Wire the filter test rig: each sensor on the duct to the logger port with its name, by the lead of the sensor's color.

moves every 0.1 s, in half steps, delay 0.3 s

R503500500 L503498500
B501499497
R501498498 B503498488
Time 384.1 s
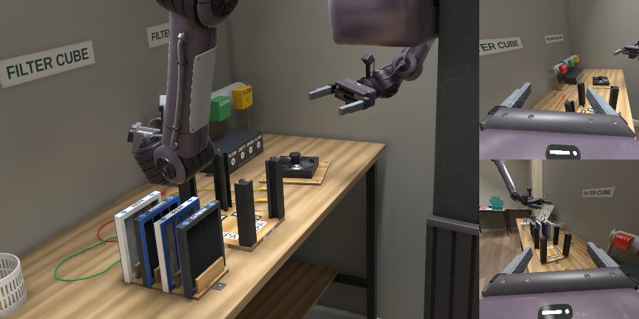C519 R550594622415507447447482583110e646516647 L459580536495507600597526503110e488505441

B507496476
B511494463
B514492453
B516490444
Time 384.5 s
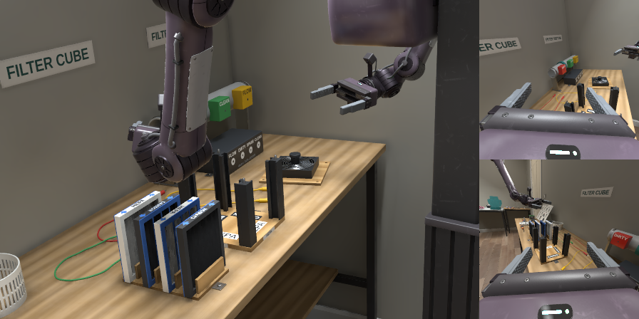C519 R552593623414507449449482584110e648516647 L459580539498507600597526500110e486505443

B517488437
B519487430
B520486426
L504498498 B521486424
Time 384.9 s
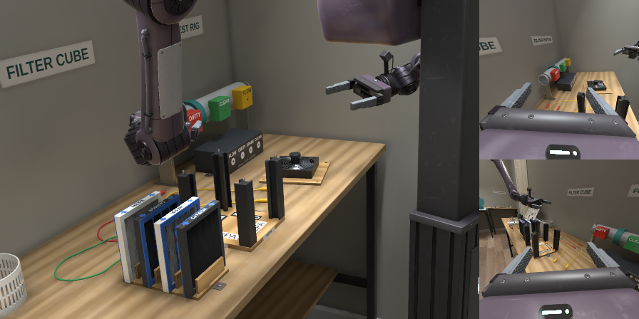C519 R563594635407507463462483591110e660516643 L458580565513507599596526486110e473506464

B521486424
B520486425
B519487429
B518488435
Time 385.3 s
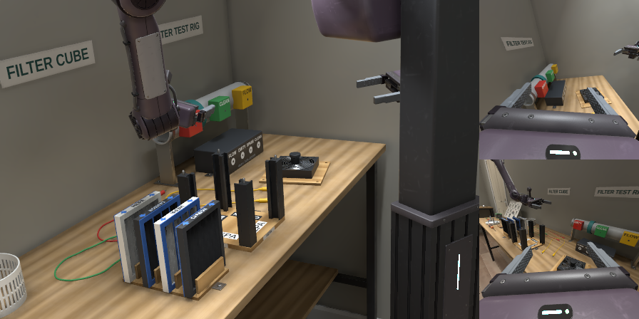C519 R585594647401507485484483597110e681516634 L467580603535507593590526464110e457505500

B516490442
B514491451
B511493461
B508495472
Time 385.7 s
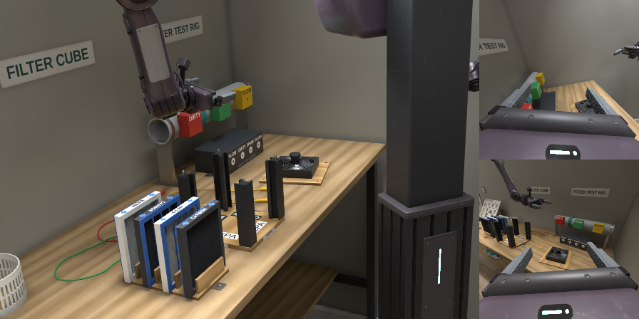C519 R606594654400507506505483598110e698516620 L482580636554507584580526446110e451505538

B504498484
hold
hold
hold
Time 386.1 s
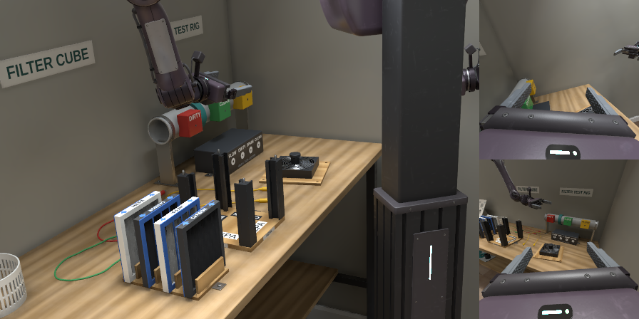C519 R617594656402507516515483597110e706516611 L492580651562507578574526438110e451505561

hold
hold
hold
hold
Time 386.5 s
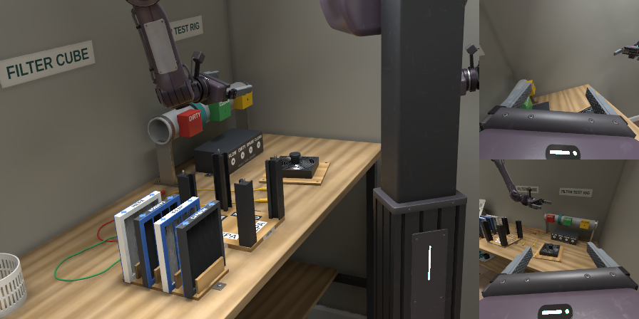C519 R617593655402507517516482597110e706516610 L492580651563507577574526438110e451505562

hold
hold
L481504496500500500460
L459512493500500500460
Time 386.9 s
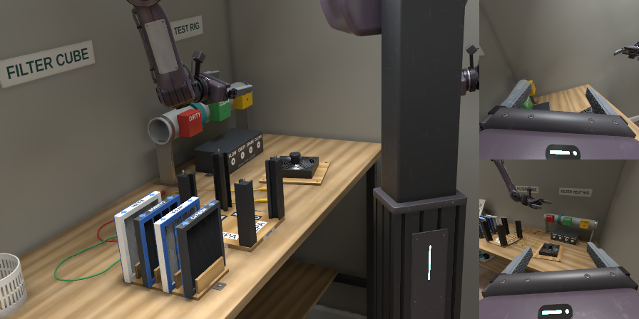C519 R618594656402507517516483597110e706516610 L492580652563507577574526438110e451505562

L436524487500500500460
L419536477499498502500
L409546465498490503460
L412550458494482505460
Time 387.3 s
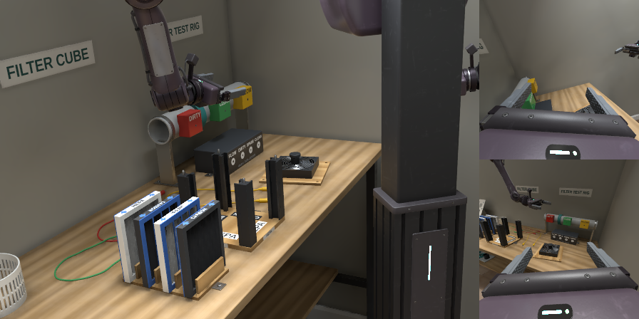C519 R618594655402507517516483597110e706516610 L486582651563507577574526438109e451507562

L424548459486468510460
L435544467479456512473
L448536473475450514500
L456532476472444512500
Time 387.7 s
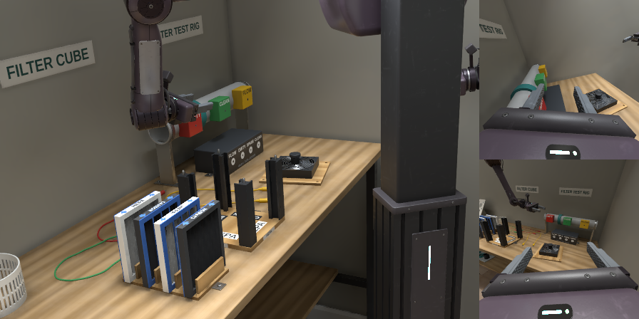C519 R618594655402507517516483597110e706516610 L469591644558511581577526442059e453514559

L458530476469442510500
L460530474468442507500
L460528470466442503500
L460528467466440500500
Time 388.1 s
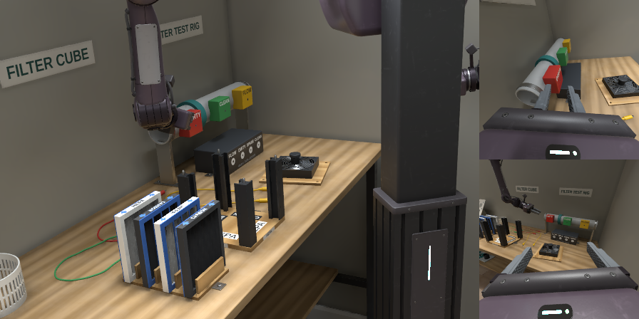C519 R618594655402507517516483597110e706516610 L455601637518534592593525473032e451506560

L461528465468440497500
L464528465469442492500
L467528464469442488500
L469528461470442486500
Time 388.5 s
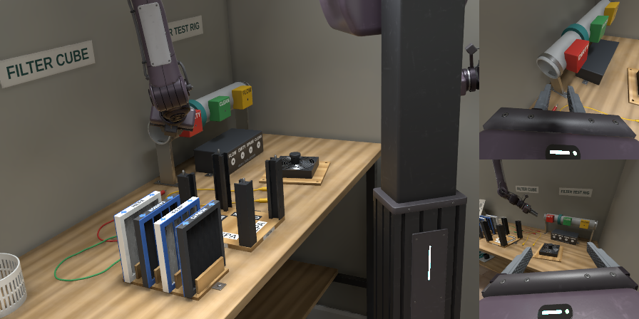C519 R618594655402507517516483597110e706516610 L447607631479556580597524509032e450496565

L470526459470442484500
L473524459472442480500
L474524460476440478500
L477524457478440475500
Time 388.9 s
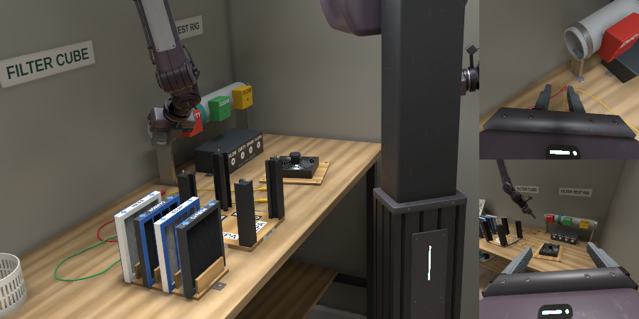C519 R618594655402507517516483597110e706516610 L440614623456575550587521545032e450490568

L480524456481440472500
L481524457483440468500
L486526458487440466500
L489524460491440467500
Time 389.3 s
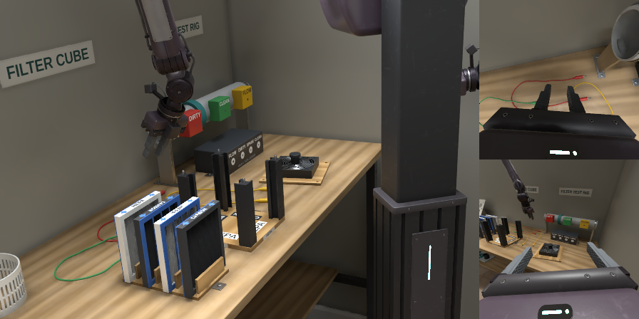C519 R618594655402507517516483597110e706516610 L434619615456588516563518575032e450490567

L491522461494442467500
L492522463499442467500
L493520465501442467500
L491518467505442469500
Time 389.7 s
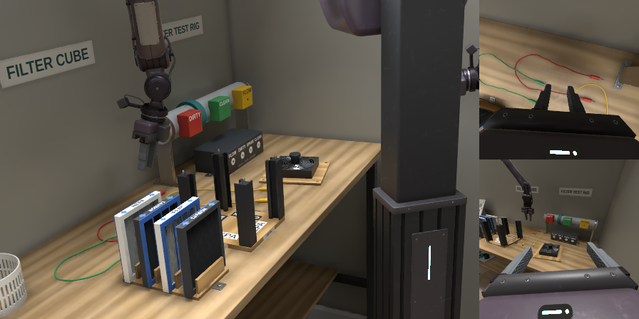C519 R618594655402507517516483597110e706516610 L431625606477597493528513595032e450497565

L493518468509442470500
L496518468512444469500
L496516468516444470500
L496514470518442474500
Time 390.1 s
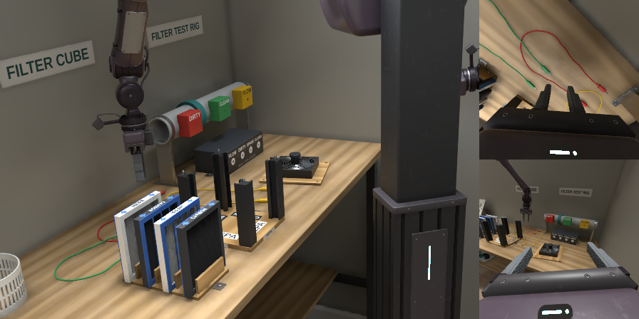C519 R618594655402507517516483597110e706516610 L429630599506599491487509599032e450502564

L495512472522442476500
L498512472525444478500
L501512471524450483500
L503514475522456486500
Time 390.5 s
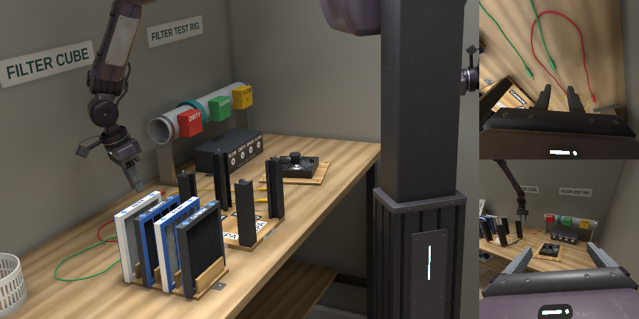C519 R617594655402507517516483597110e706516610 L427633593526596511447505585032e450504563

L504522483516468492500
L504528491511482495500
L501526498506492499500
L500518500
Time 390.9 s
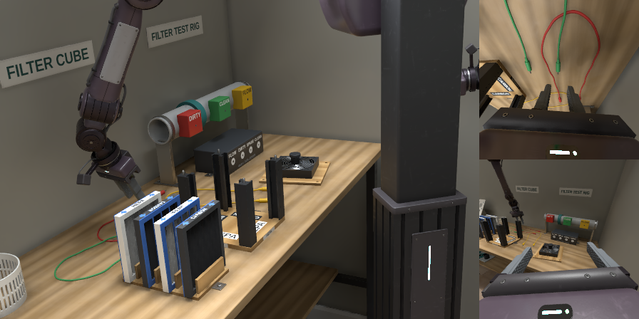C519 R618593655402507517516482597110e706516610 L427636588530589534423501564032e451507559

L501510498500498500500
hold
L501500498
hold
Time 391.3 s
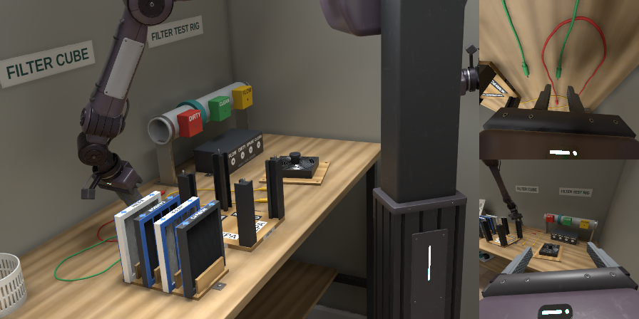C519 R617594655402507517516483597110e706516610 L427642587528587541418500557032e454515556

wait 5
L504496498
hold
hold
hold
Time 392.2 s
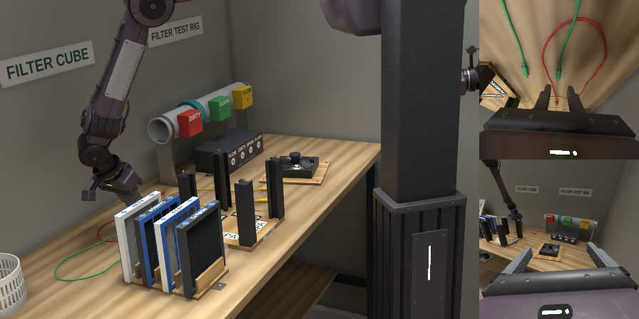C519 R618594655402507517516483597110e706516610 L427642587528587541417500556032e454516556

L502510494500502500500
L501524491500504500500
L501536491
L500538493500502500500
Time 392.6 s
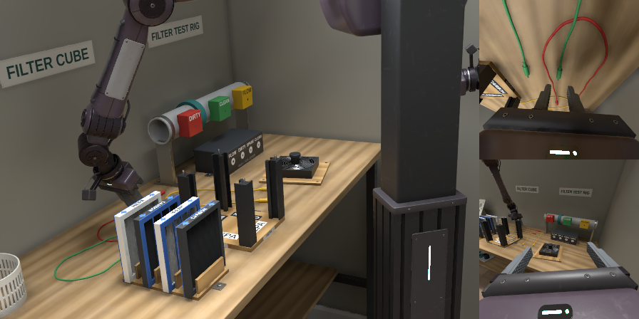C519 R618594655402507517516483597110e706516610 L427642587528587541418500557032e454515556

L502532494500502500500
L500522497
L501512498
L501504498
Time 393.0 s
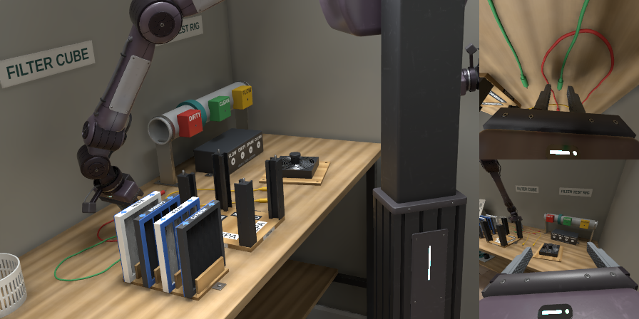C519 R617594655402507517516483597110e706516610 L427650585530586541419501558032e457524556

hold
hold
L501498498500500500468
hold
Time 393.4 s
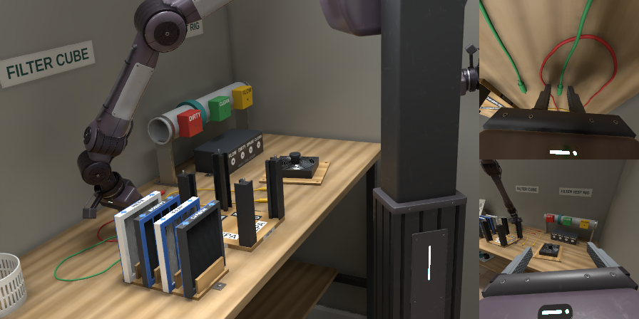C519 R618594655402507517516482597110e706516610 L427653585530587540419500559032e458529557

hold
hold
hold
hold
hold
